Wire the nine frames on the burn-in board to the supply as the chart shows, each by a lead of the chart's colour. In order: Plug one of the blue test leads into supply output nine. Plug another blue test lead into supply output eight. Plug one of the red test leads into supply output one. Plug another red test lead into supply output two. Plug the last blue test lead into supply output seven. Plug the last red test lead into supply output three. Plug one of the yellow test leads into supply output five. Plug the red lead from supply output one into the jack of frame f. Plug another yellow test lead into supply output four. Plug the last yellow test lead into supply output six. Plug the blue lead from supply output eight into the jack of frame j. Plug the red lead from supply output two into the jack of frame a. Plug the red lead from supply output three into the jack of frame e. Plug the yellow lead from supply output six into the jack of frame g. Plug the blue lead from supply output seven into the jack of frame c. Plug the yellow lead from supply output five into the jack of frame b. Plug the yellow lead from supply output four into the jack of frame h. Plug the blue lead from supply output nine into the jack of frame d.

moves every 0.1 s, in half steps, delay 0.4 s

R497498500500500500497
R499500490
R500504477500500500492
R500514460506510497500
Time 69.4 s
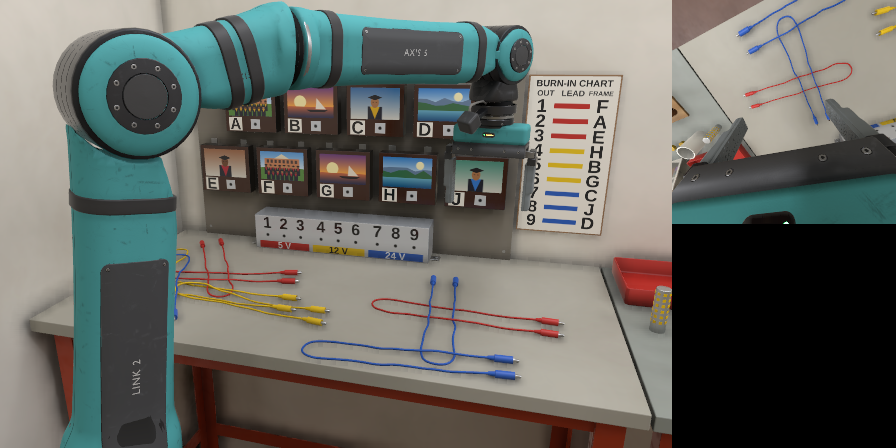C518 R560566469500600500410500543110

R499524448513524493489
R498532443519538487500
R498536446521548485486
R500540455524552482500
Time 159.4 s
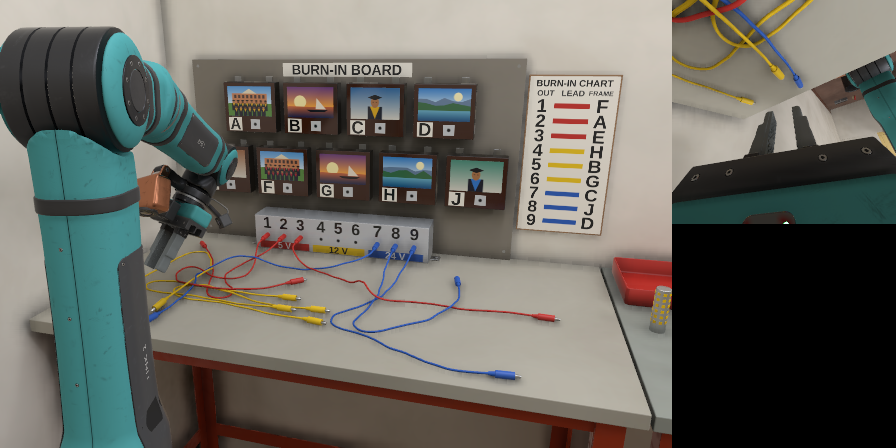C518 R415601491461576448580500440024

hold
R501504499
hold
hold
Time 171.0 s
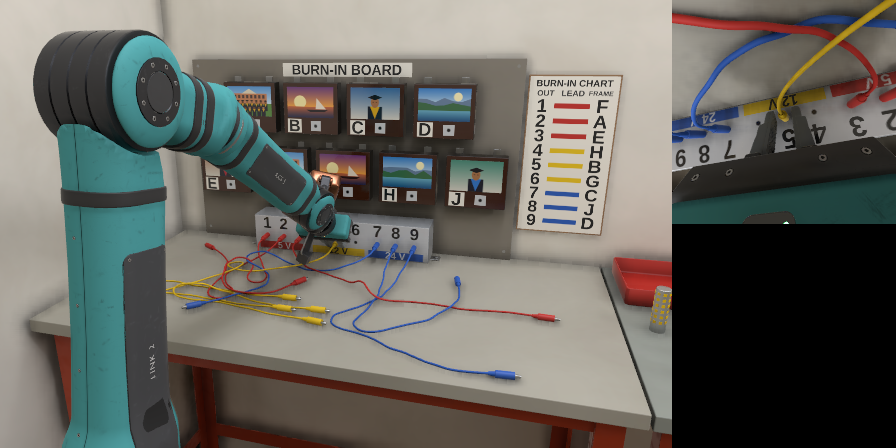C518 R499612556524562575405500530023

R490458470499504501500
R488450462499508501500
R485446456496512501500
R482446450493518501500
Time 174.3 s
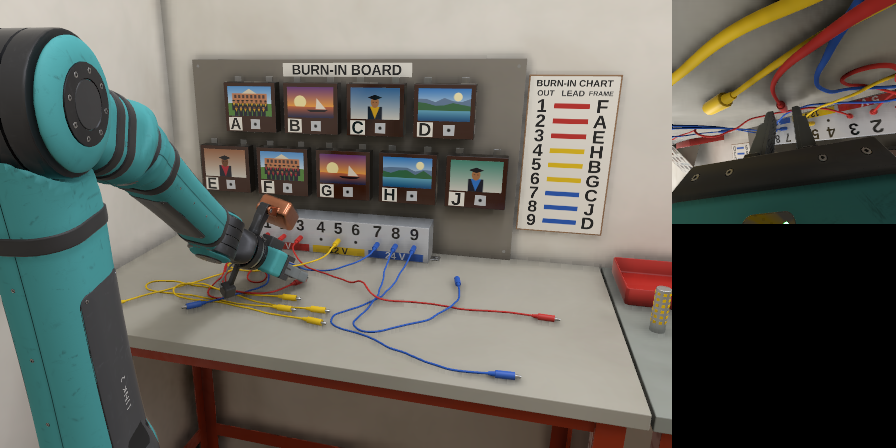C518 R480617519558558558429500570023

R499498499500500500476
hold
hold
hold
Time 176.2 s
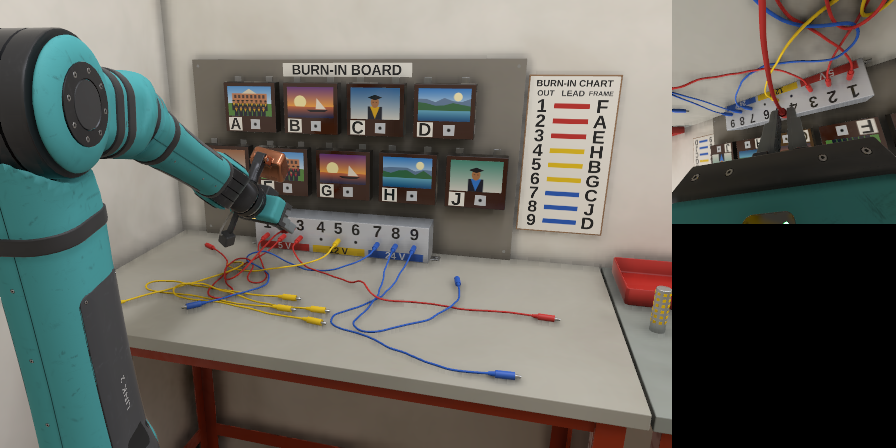C518 R473593535543560567416501554010

R489486595504484499500
R498504566
R502510542
R503508523
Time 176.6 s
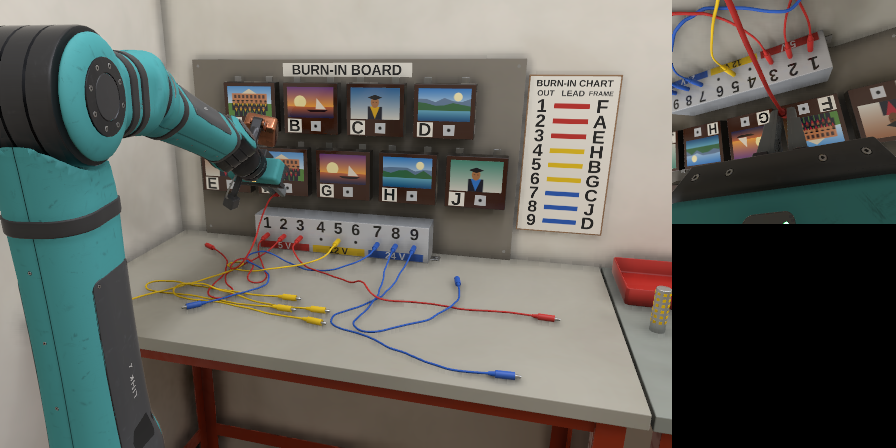C518 R467579554530558576407500536010

R503504511
hold
hold
hold
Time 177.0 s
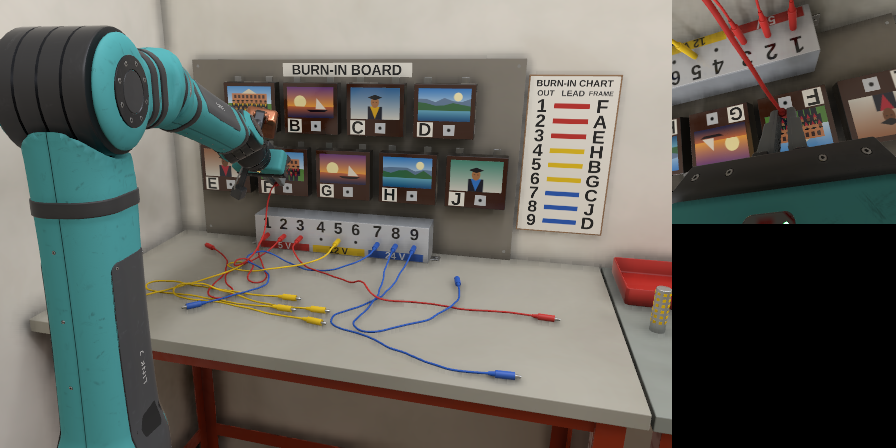C518 R466578567525557578405500530010

R501504499
R503510500
R503518503
R503522506
R504522510
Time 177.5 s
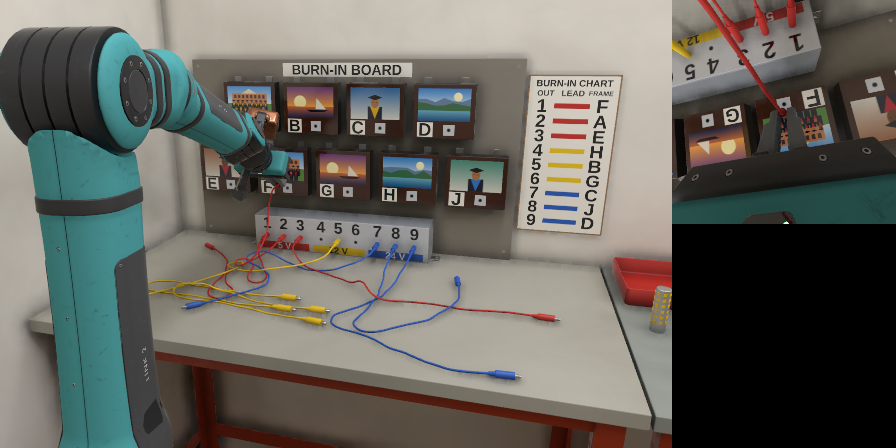C518 R467579569525557579405500530010

R506520511
R506512514
R506506514
R504500513
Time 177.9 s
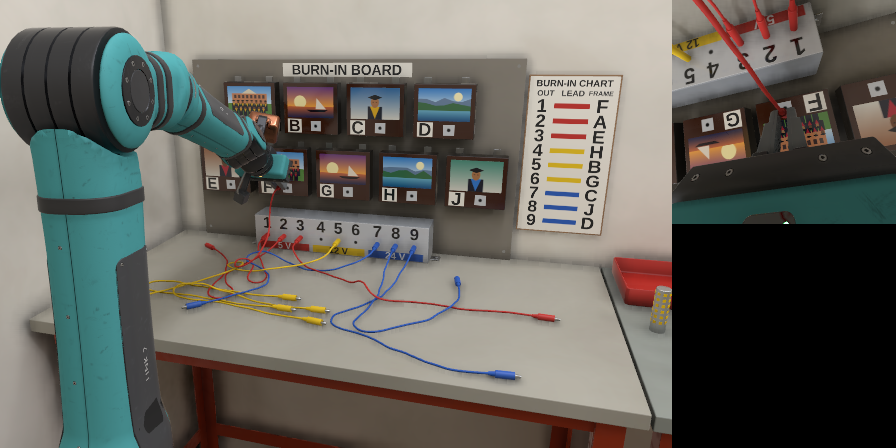C518 R467581570525557579405500530010

R504498513
R506496514
R507496516
R507496518
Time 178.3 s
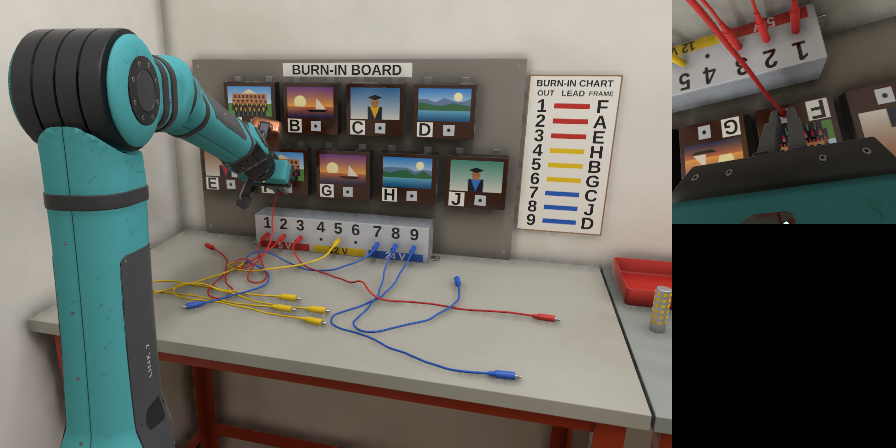C518 R468584572525557579405500530010

R507496521
R507496521
R507496521
hold
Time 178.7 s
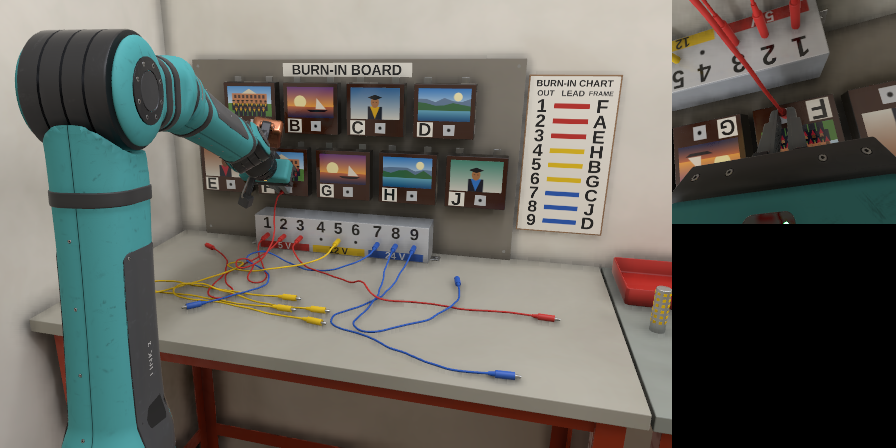C518 R468584574525557578405500530010

hold
R503498503
R500498494
R499498493
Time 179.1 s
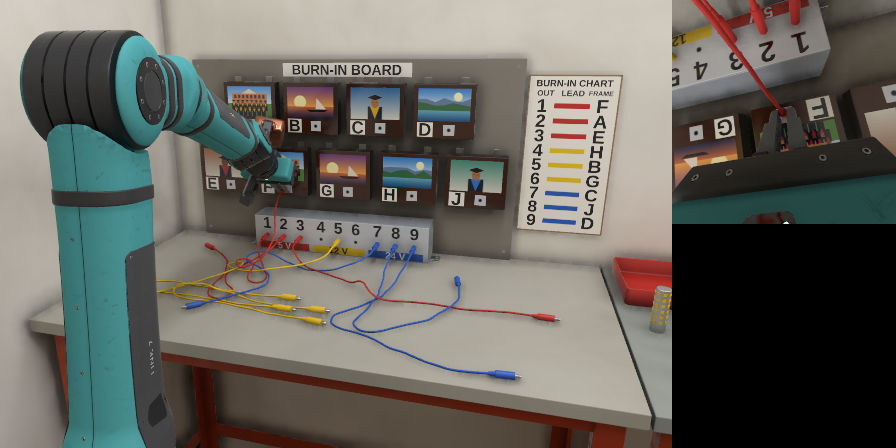C518 R469584576525558578405500530010

hold
hold
hold
R500498494500500500514
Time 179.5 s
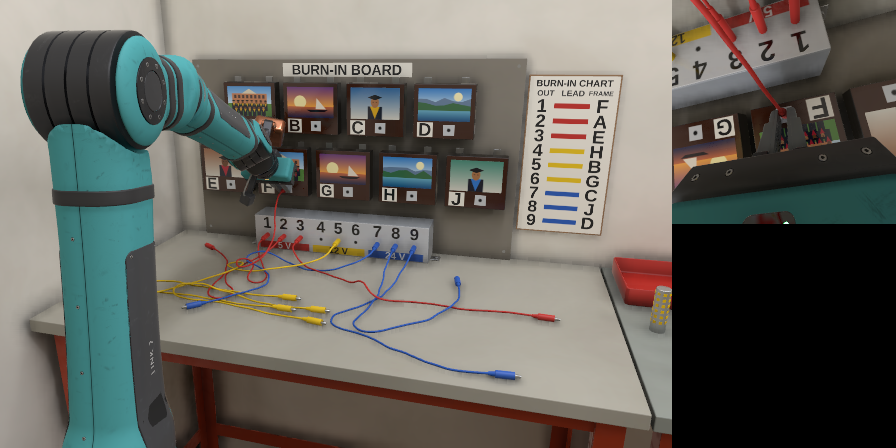C518 R469584576524558578405500530010

hold
hold
hold
R499492493
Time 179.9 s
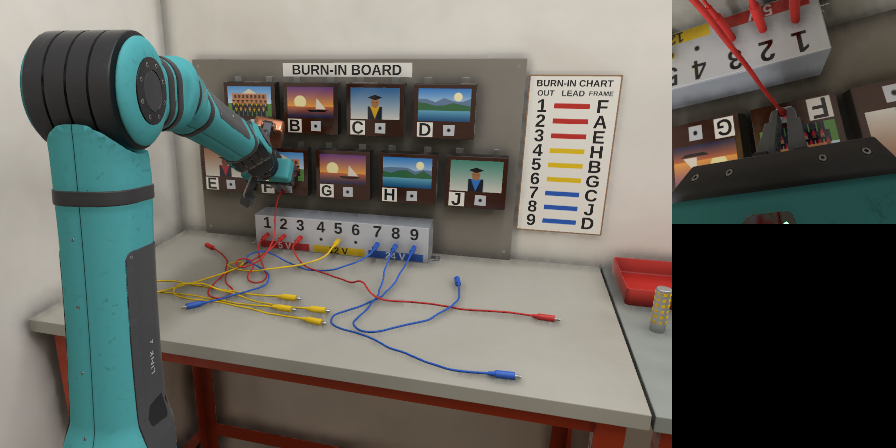C518 R469584576525556579404500530010

R496480484
R492462463500506500500
R491446436499518501500
R491440414496532501500
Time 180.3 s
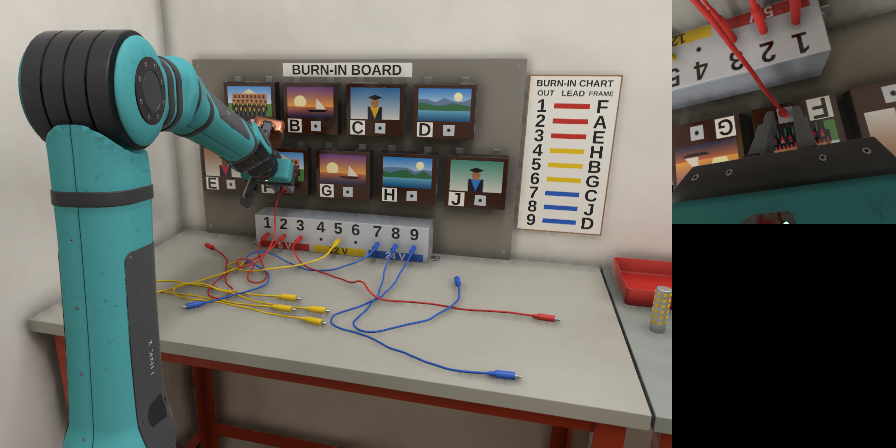C518 R469584575525557579404500530024

R495446398494546503500
R501460393493558504500
R507474387493564504500
R511486386491566506500
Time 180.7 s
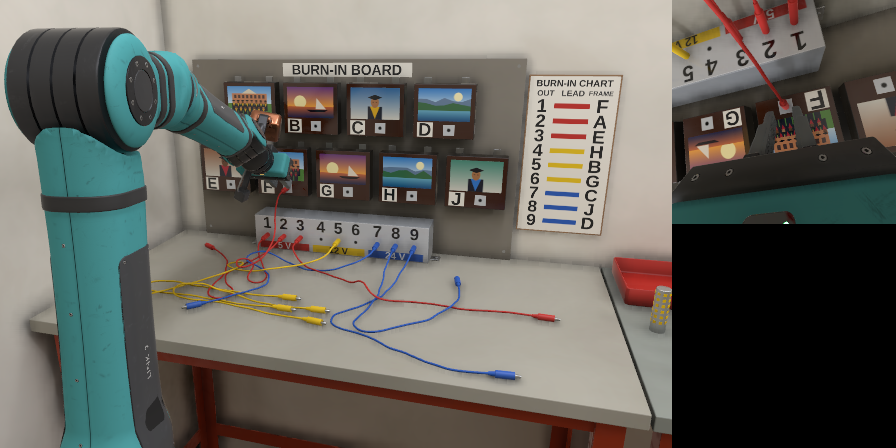C518 R468579569528557577406500534024

R514498383491566506500
R517508383493566507500
R518518381493568507500
R521526384494568506500
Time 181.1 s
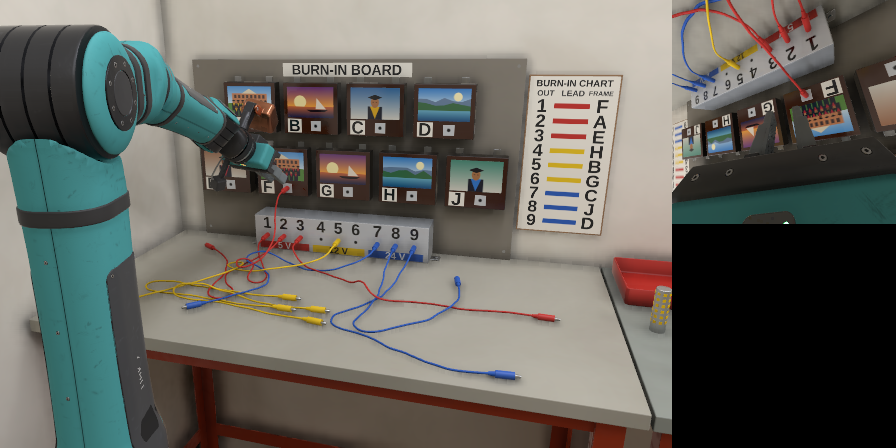C518 R468573553547561564420500560024

R522532386494568506500
R522540389497566506500
R522548391497566506500
R522560397497568506500
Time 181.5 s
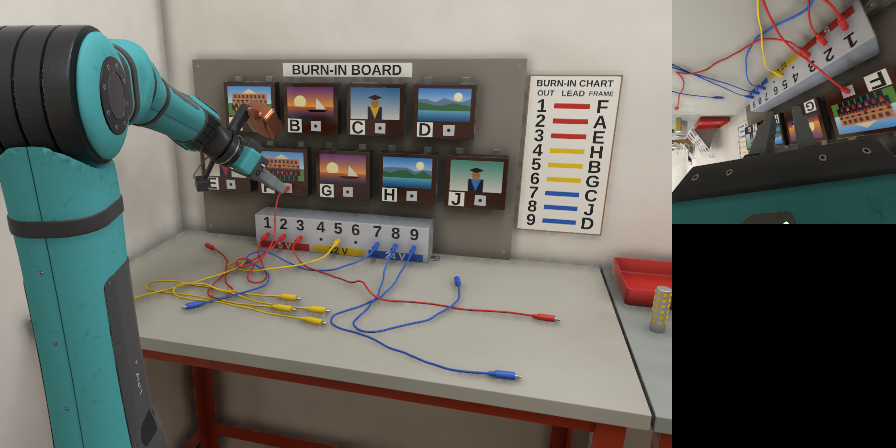C518 R470575535564565542446499584024

R519568403497568506500
R518578410497568506500
R514586420499564504500
R511588434499556504500
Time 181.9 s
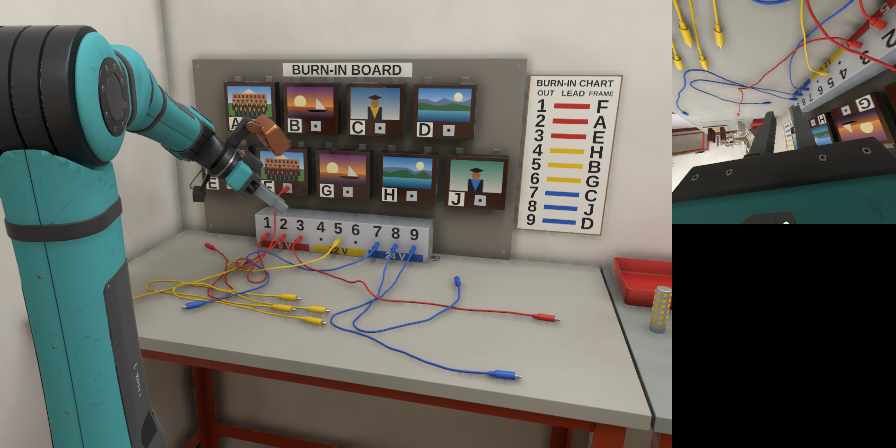C518 R473581518572567517478499598024

R508586451499542504500
R505572468499526504500
R503554480
R502534490
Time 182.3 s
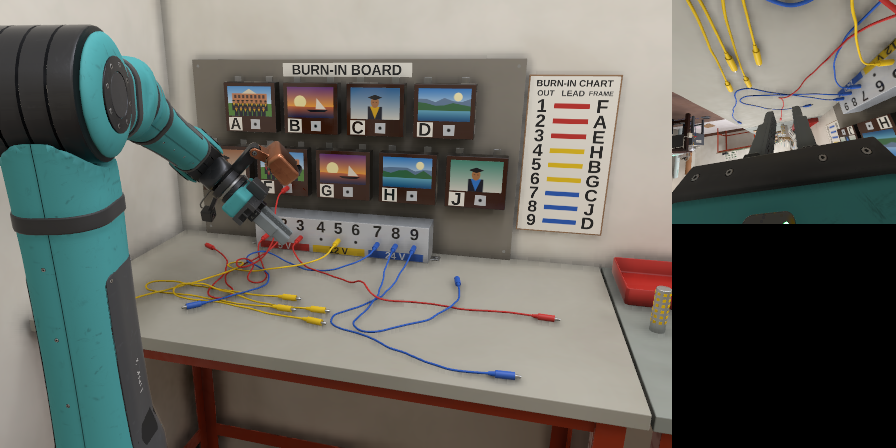C518 R476593504571569491514499599024

R500520494
hold
R499502499
hold
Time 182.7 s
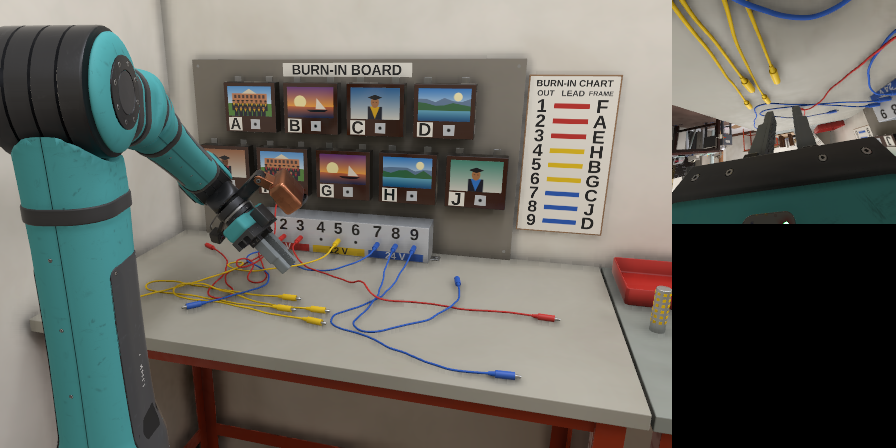C518 R477605499568571480528500596024

hold
R499508499
R500522497500502500500
R499542499
R497558497500504500500
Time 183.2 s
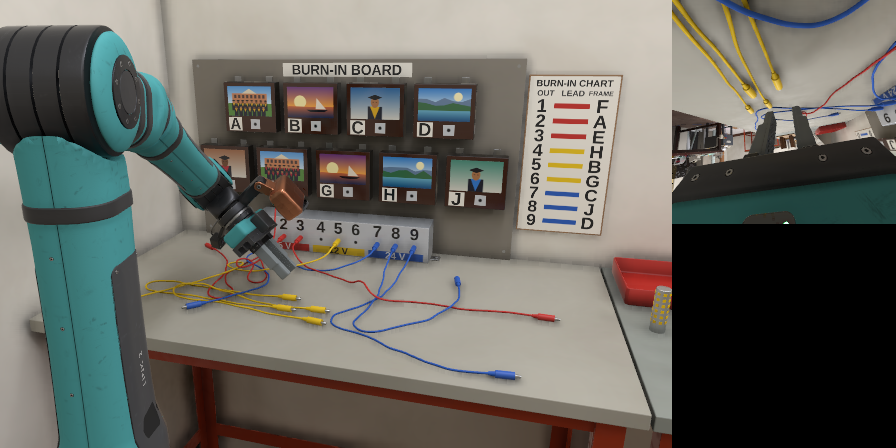C518 R477607499568571480529500596024

R497558497
R497550497
R499532499
R500518497
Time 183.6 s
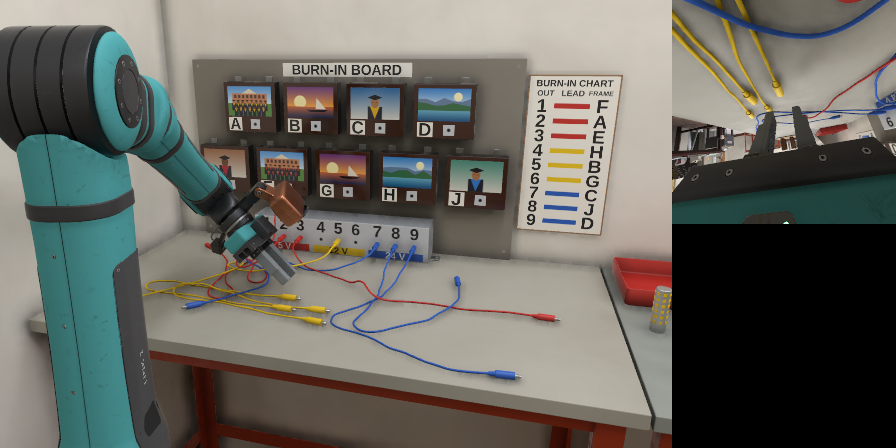C518 R477611499568571479529500596024

hold
hold
hold
R500500497500500500476
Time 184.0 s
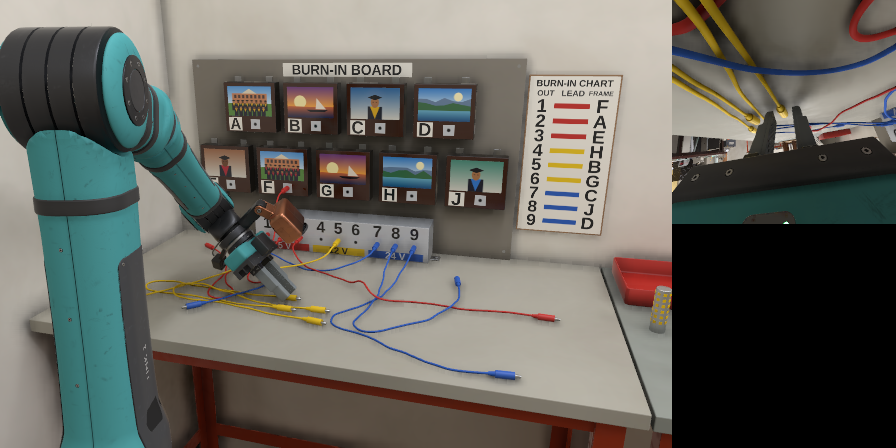C518 R476618499567571478530500595024

hold
hold
hold
hold
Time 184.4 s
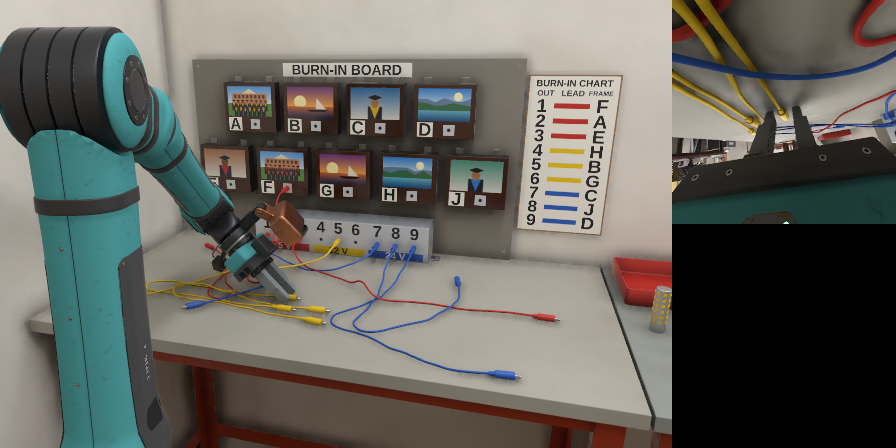C518 R476619499567571478530500595020

hold
R500484500
R503466503500496500500
R506438514500484500500
R510420524501468501500
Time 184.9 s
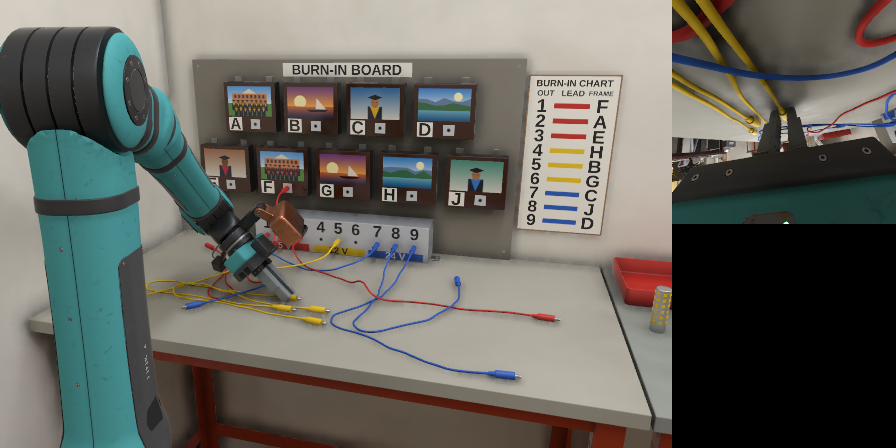C518 R476619499568571478530500595010

R514414537503452503500
R516420545501440504500
R518428553501436507500
R518436561500434508500
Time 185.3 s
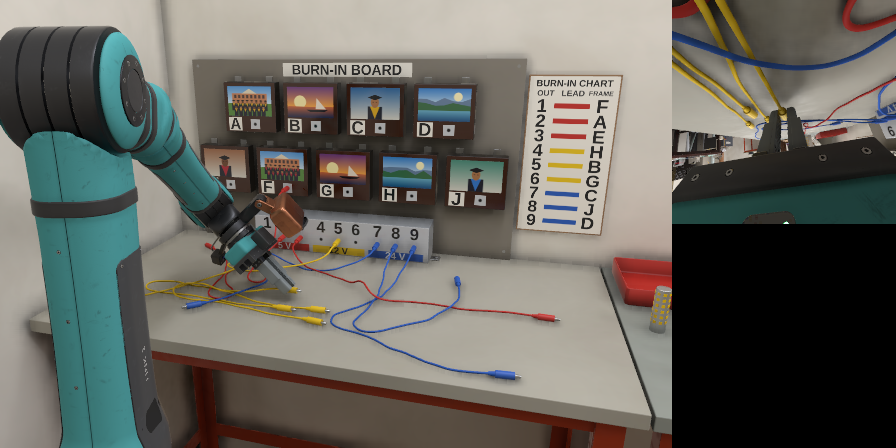C518 R477614500568571481527500596010

R519444568500434508500
R520452572500432508500
R522460577501432504500
R522468579501432501500
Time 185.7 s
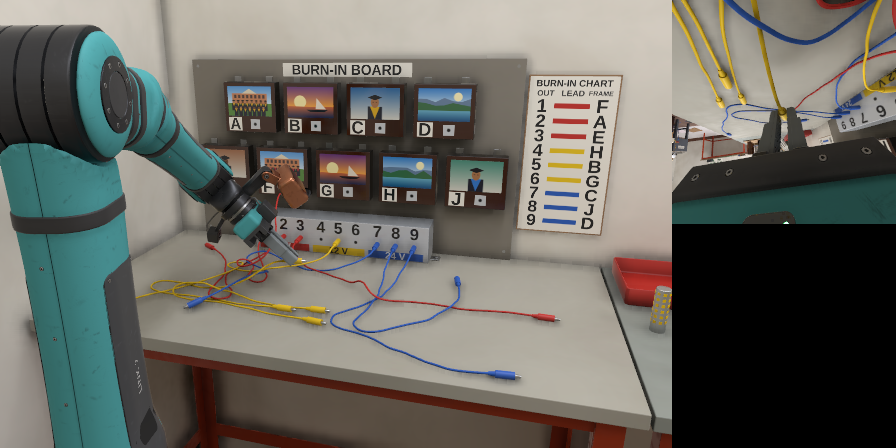C518 R479602507568573502496501600010

R522478582503432497500
R520488584504432496500
R519496585506432494500
R516504585509432494500
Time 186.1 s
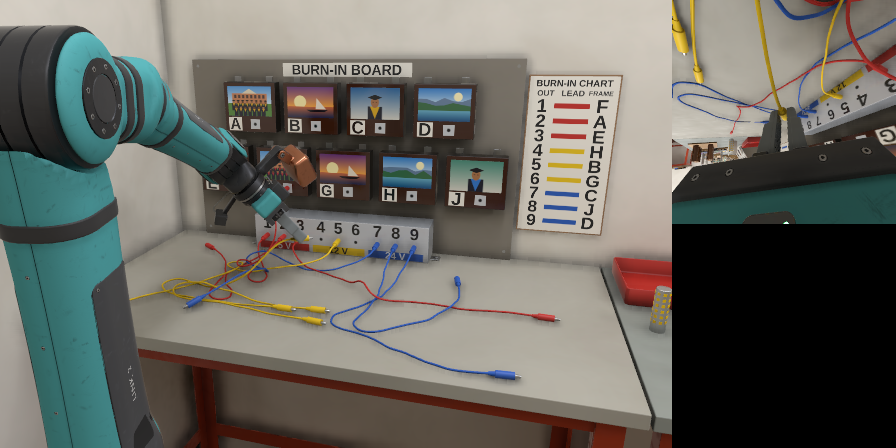C518 R482595519560576525461501592010

R513512582509434494500
R509520578510438496500
R505524568509444497500
R502528559507450499500
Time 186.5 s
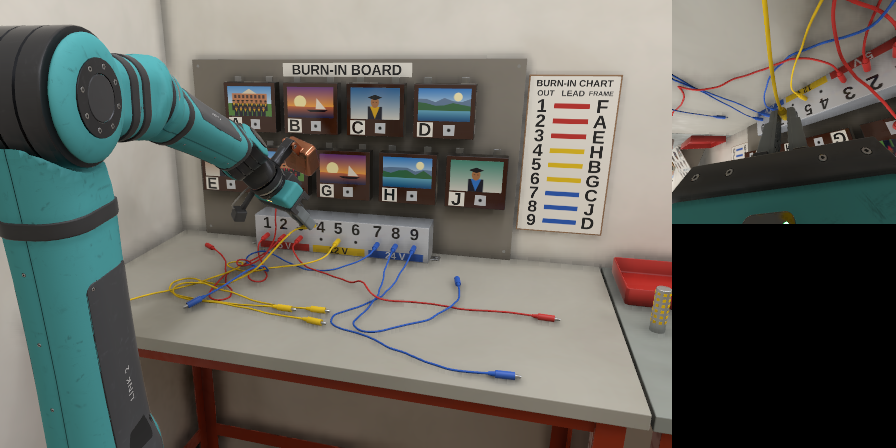C518 R485593532549574546431501572010

R501532550506460497500
R500534542504472499500
R502534534501482499500
R503526525
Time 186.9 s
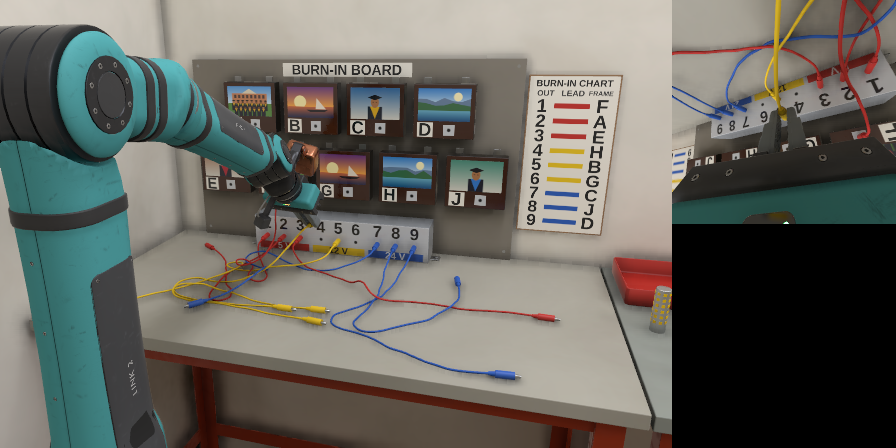C518 R487596544532571562411500545010

R501516516
R500508508
hold
hold
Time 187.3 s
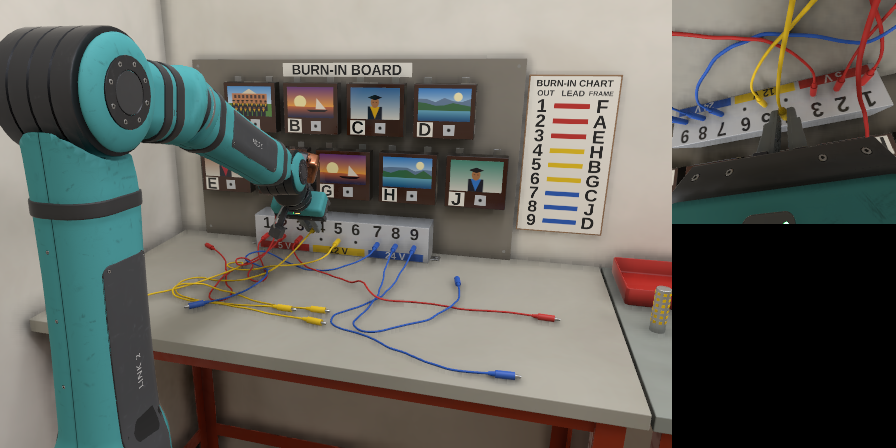C518 R487602551522570568405501531010

hold
hold
R500506500
R501514501
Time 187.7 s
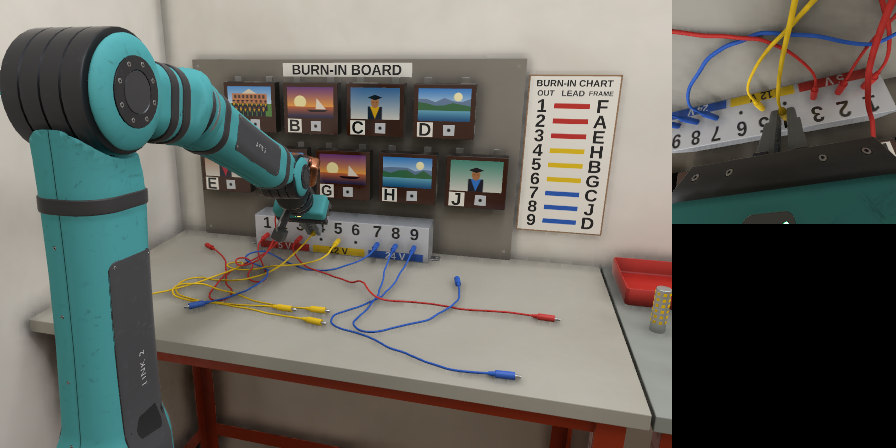C518 R487604553522570568404501530010

R501526504
R503534506500500503500
R503534509
R504530510
R503520511
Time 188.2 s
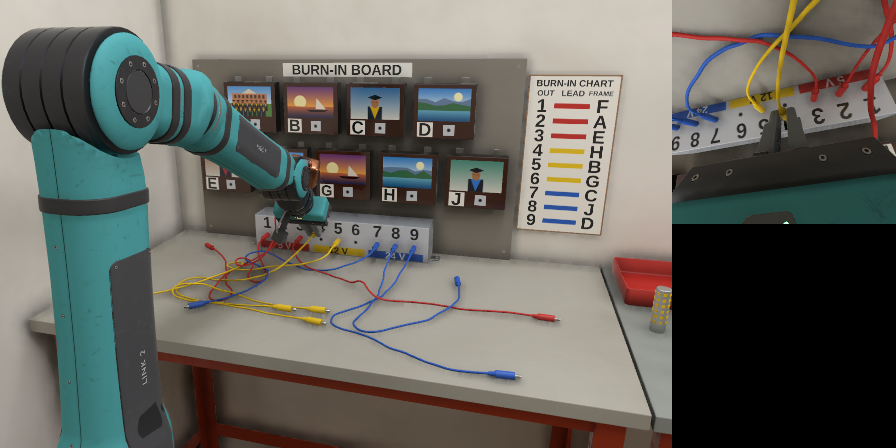C518 R487605553522570568404501530010

R503510511
R503502511
R504498513
R506498514
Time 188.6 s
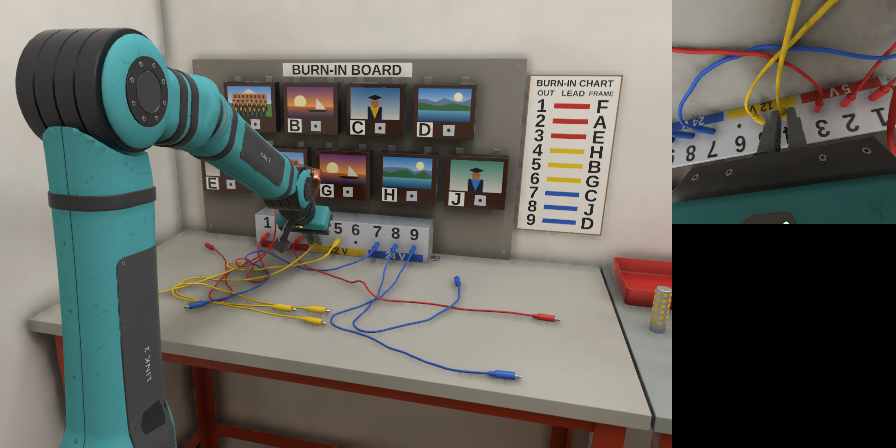C518 R488611555521570568404500530010

R505498517
R507498518
R507498521
R507498521
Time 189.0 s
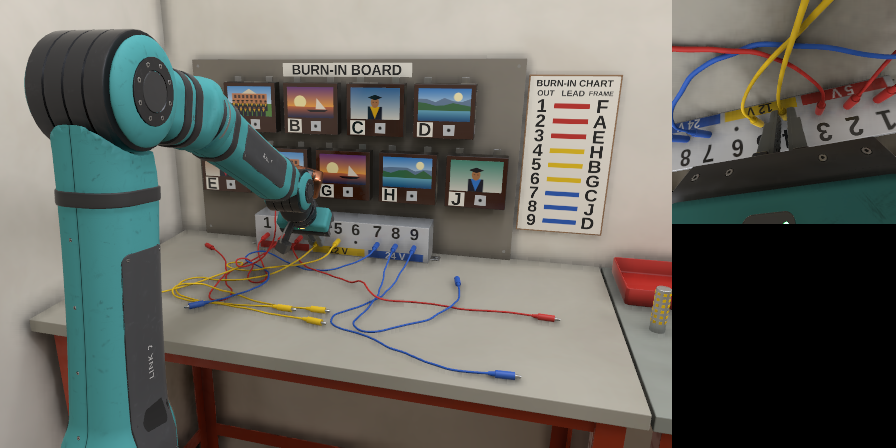C518 R488612557521570568404500530010

R507498521
hold
hold
hold
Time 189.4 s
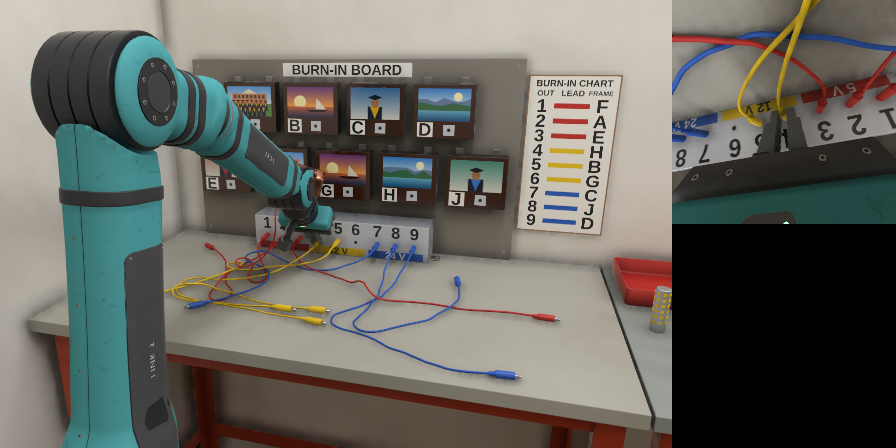C518 R489611558520571567404499530010

R501498504
R499498496
hold
R499498496
R499498496
hold
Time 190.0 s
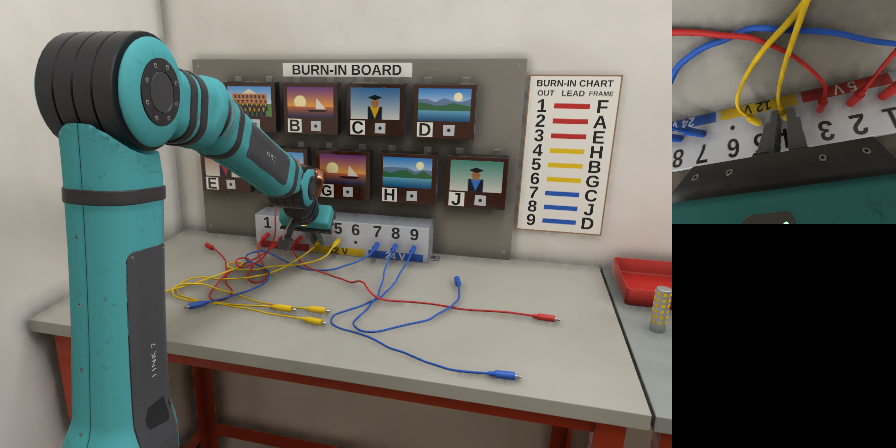C518 R489611559520572567404500529010

hold
R499498496500500500514
hold
hold
hold
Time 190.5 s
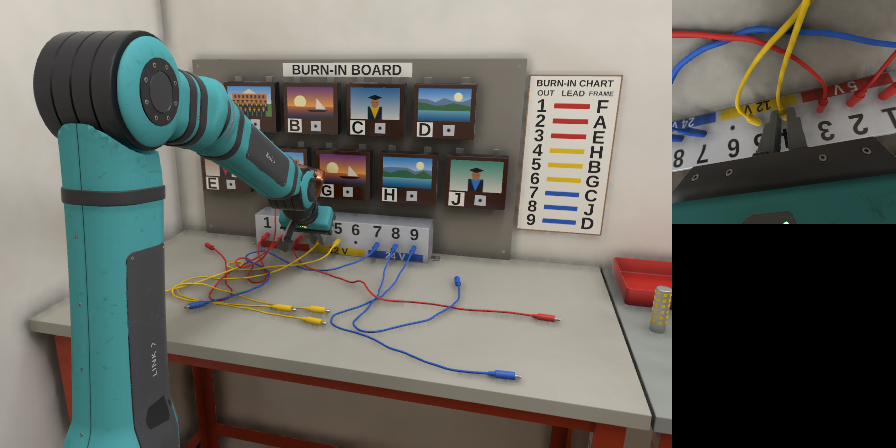C518 R489612559521570568404500530010

R499492493
R495480483
R491460462
R482436436
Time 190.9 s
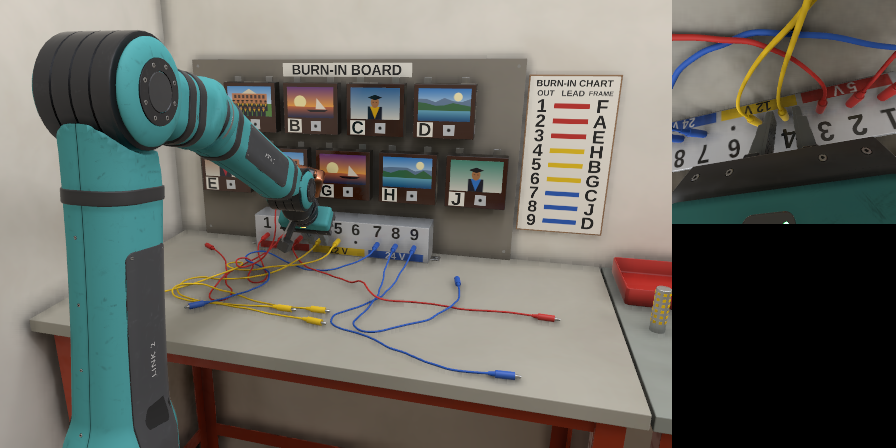C518 R489612559521570568404500530024

R478420418500504500500
R477412408500514500500
R480420411497524500500
R482434419496536501500
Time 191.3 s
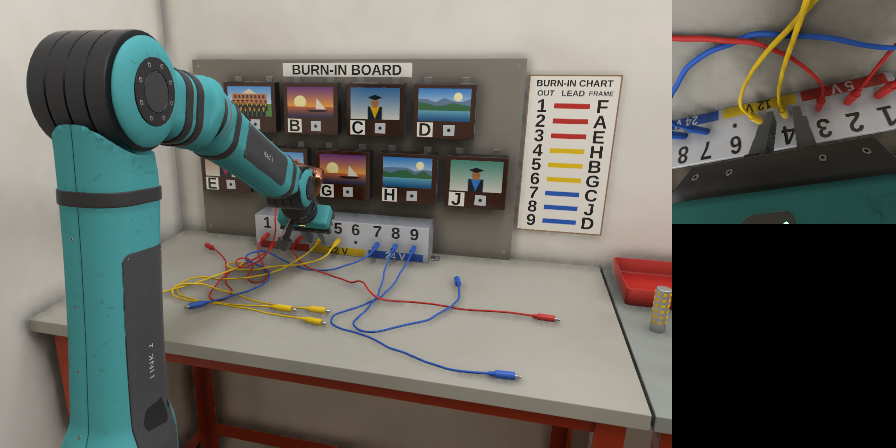C518 R488610557521570568404500530024

R487444423496548501500
R489446424494558503500
R492446418494564503500
R494446411494568506500
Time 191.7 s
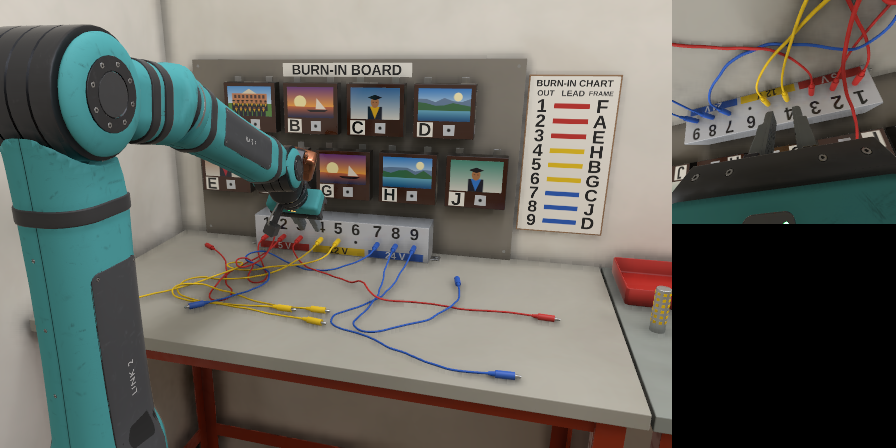C518 R485597544524570567406499535024

R498456404494570506500
R500466400496570504500
R505484397497570503500
R511502397499570501500
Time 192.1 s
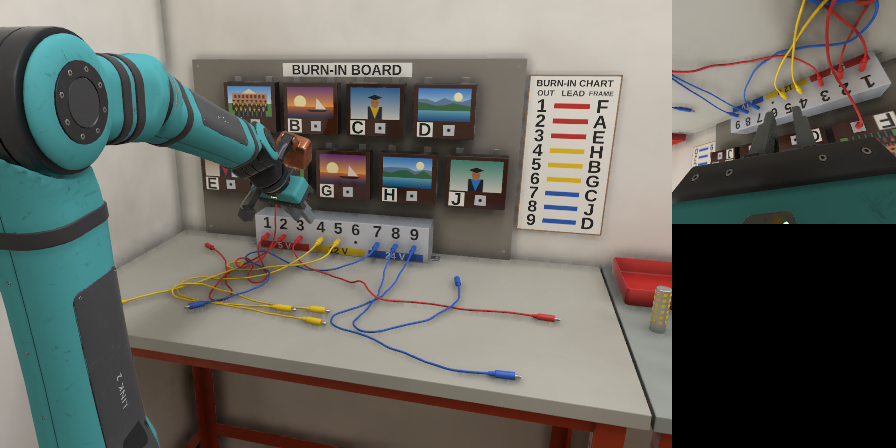C518 R483589532540573556419499559024

R518518398499570499500
R524530401500568494500
R528538406499568493500
R529544410500568492500
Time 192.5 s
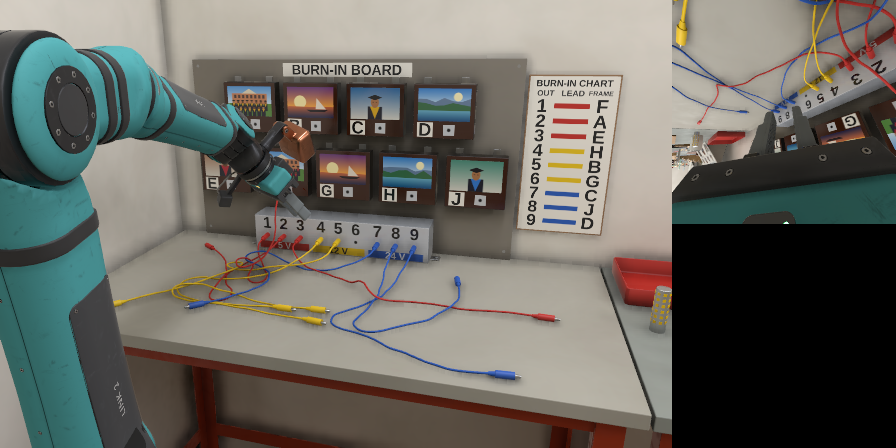C518 R482583517555575536446499584024

R529552415499568493500
R523562424499568493500
R518570438497560494500
R512574452497546497500
